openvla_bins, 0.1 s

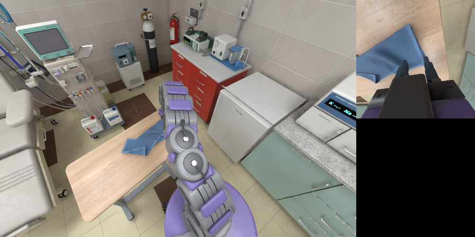R -89 17 1018, -7 65 75, 85 -35 38, 42. Base. Head -22 52. Camera 1750, 0 -61 -79

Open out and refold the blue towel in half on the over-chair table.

128 126 129 128 118 117 115 128 128 128 128 128
